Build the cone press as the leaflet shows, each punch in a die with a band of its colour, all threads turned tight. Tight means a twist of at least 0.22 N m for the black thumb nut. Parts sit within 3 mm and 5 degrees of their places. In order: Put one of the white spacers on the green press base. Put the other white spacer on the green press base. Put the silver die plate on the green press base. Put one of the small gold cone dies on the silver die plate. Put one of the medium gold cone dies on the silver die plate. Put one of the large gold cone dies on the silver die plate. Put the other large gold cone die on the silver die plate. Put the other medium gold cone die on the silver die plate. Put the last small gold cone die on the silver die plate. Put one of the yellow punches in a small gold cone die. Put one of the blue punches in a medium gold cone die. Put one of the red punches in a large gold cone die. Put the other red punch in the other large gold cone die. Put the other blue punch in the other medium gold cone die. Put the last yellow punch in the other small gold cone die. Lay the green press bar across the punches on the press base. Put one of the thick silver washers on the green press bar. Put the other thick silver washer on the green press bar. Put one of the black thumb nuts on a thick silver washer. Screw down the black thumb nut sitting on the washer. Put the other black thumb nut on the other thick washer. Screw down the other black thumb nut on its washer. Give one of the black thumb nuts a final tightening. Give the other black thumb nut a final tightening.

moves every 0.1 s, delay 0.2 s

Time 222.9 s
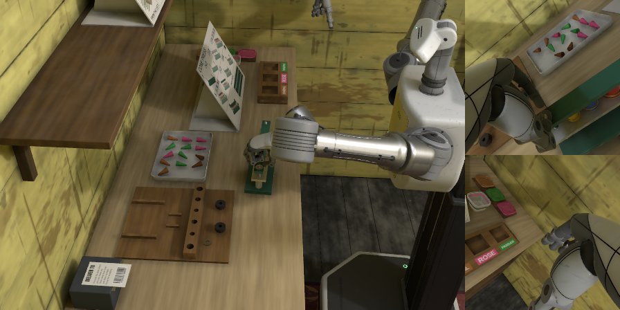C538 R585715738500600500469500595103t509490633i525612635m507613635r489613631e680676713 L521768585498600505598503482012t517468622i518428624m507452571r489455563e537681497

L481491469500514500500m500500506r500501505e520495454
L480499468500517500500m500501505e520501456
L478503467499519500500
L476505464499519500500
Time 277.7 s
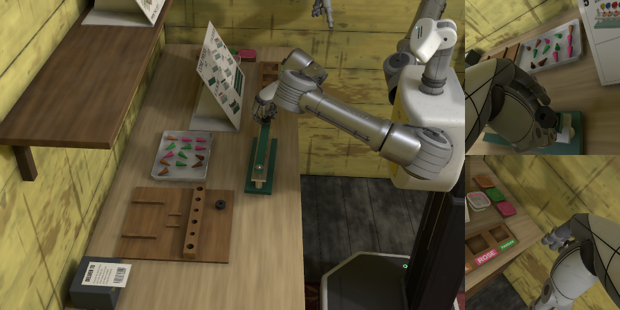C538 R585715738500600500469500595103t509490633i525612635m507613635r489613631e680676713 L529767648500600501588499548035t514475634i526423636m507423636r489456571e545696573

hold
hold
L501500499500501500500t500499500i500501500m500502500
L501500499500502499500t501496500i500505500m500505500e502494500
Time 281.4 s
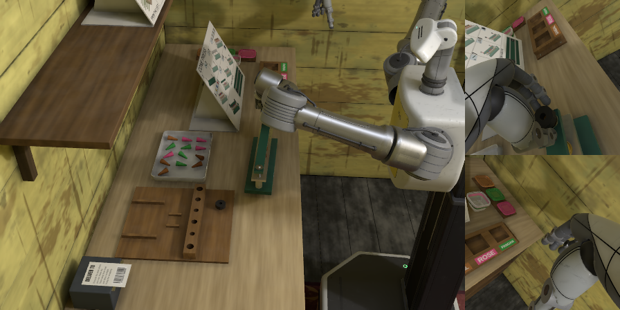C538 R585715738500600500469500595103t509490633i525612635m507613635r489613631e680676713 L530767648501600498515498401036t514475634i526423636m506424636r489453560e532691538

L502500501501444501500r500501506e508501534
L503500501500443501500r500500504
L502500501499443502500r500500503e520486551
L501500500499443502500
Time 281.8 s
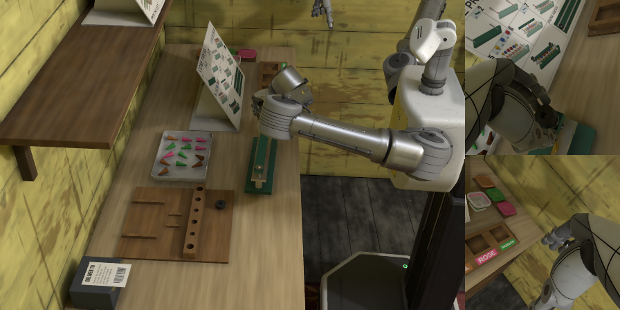C538 R585715738500600500469500595103t509490633i525612635m507613635r489613631e680676713 L529768648502600500582499443036t514475634i526423636m506424636r489456569e533697549

L500499499498443502500e526497554
L501500499498444501500i500501500e527503550
L501500499498450501500e528501546
L502500499499458501500e521512536
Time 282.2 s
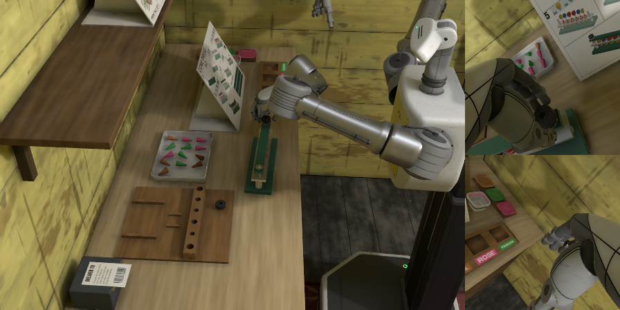C538 R585715738500600500469500595103t509490633i525612635m507613635r489613631e680676713 L529767648501600501599499512036t514475634i526423636m506423636r489456571e540695565

L502500498499473501500e511518521
hold
hold
hold
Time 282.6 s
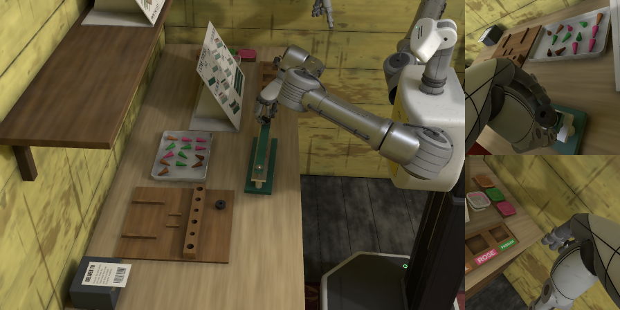C538 R585715738500600500469500595103t509490633i525612635m507613635r489613631e680676713 L530767648501600500574500567035t514475634i526424636m506423636r489456571e547700578

L501500500i500501500m500502499e504495504
L500500501500502501500t501496500i500505500m500506499e505491504
L500499500500504501500i500505500e504489502
L501500498500507500500t501496500i500506500m501500500
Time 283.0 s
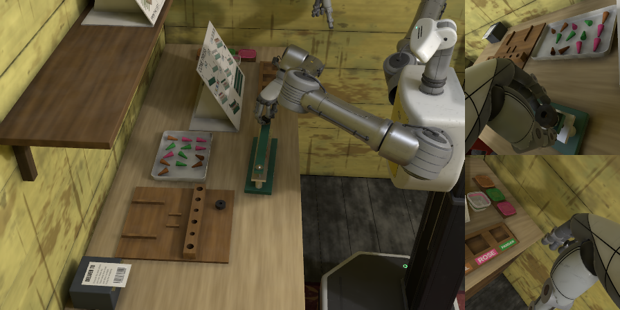C538 R585715738500600500469500595103t509490633i525612635m507613635r489613631e680676713 L529767648500600500574500567035t514475634i526424636m506424636r489456571e548700578

L501500499501517499500t501496500i500501500
L501500499501530500500t500500501
L501500499500544500500t500496499i499504499m500504499
L501501498500552500500t501491498i499507498m499508498r500500497
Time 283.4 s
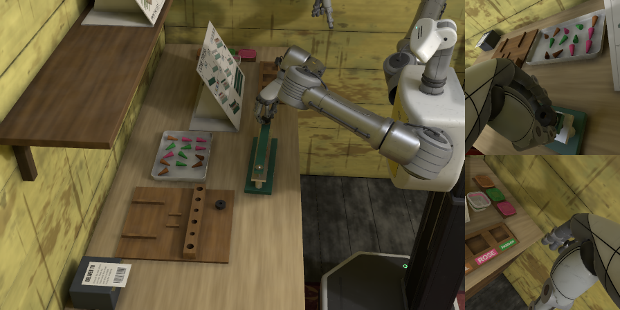C538 R585715738500600500469500595103t509490633i525612635m507613635r489613631e680676713 L529767649500600500583500556029t515471634i526428636m507425635r489456571e547696576

L501501498501556500500t501486496i499509498m499509498
L501501498501556499500t501487497r500500497e478499450
L501500498500557499500t501486497m500508498r500500497
L501501497500556499500t501487497r500500497e485503455
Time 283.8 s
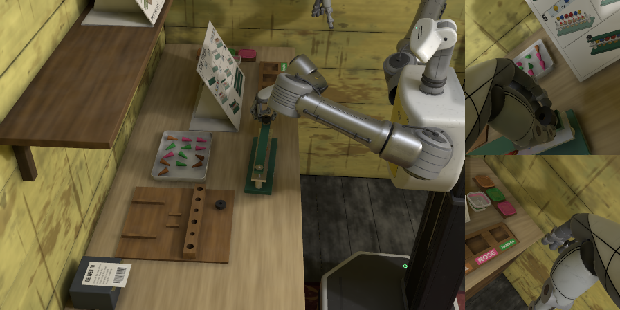C538 R585715738500600500469500595103t509490633i525612635m507613635r489613631e680676713 L529767649500600499599500488025t515470634i526430635m506427635r489456569e538694560

L500501498501556499500t501487496r500499497
L500501498501555499500t500487496r500499497e495494473
L499501498501548499500t500487496r500499497
L498501499501541499500t500487497r500499497
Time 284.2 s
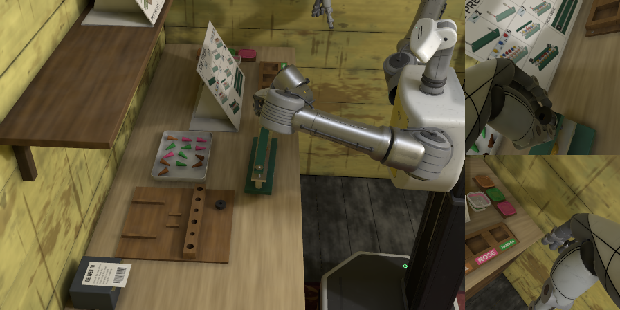C538 R585715738500600500469500595103t509490633i525612635m507613635r489613631e680676713 L530767648499600498558499419024t515470634i526431635m506427635r489456565e532695542

L498500499501537499500t500487497e500502502
L498500500500537499500t500487497r500499498e493535502
L498501500500540499500t500486496i499504499m500506498r500499499
L498501500500544498500t500486496r500499499
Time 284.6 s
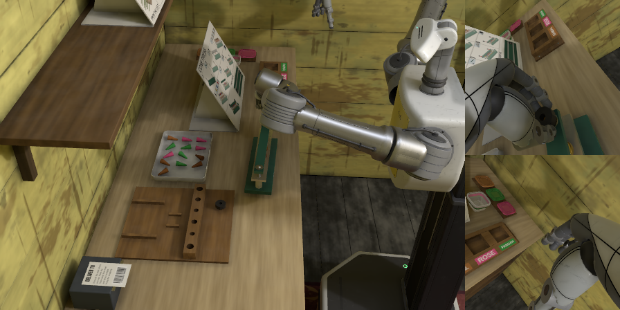C538 R585715738500600500469500595103t509490633i525612635m507613635r489613631e680676713 L530767648499600499491499400025t515471634i526432635m507428635r489455561e531696538

L498500500500549499500t500486496
L499500501500552499500t500487497
L500501502499547499500t500487497e518514556
L500501502499536499500t500487497
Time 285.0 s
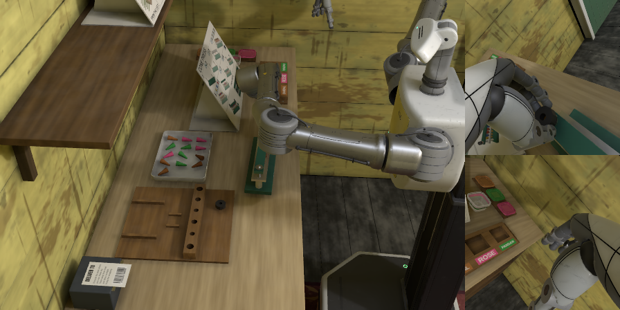C538 R585715738500600500469500595103t509490633i525612635m507613635r489613631e680676713 L529767647499600500439499421025t515470634i526431635m507428635r489454560e531711545

L501500501499519499500t500487497m500507498
Lt500487496i499506498
L501500501500501500500t500487496
Lt500487496
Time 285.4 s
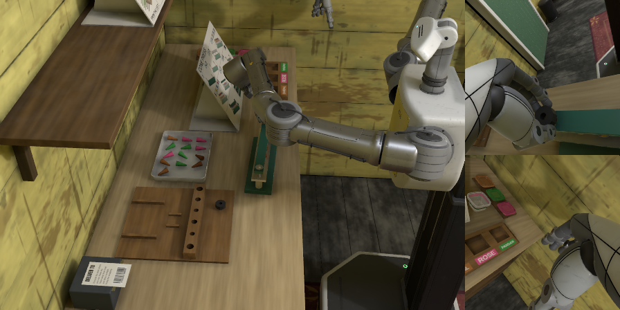C538 R585715738500600500469500595103t509490633i525612635m507613635r489613631e680675713 L529767647500600500407500462025t515470634i526430635m507428635r489454560e536715561

Lt499488497
Lt500492498i499504499m500505498
L501500502499501500500t500498500i500501500m500501500
Lt500501500i500499500m500499500
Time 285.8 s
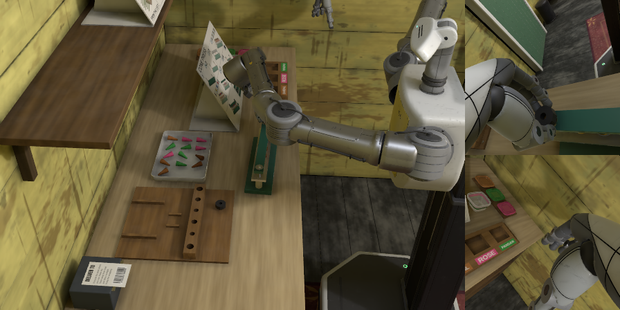C538 R585715738500600500469500595103t509490633i525612635m507613635r489613631e680675713 L529768647500600500407500463025t515470634i526430635m507428635r489454560e536715561

hold
L502501500500495499500i499499500m500499500
Re498500500 L502500499500482499500t500500499m500499500e491496480
Re497504502 L502500498500467500500t500502500i500497500m500496500
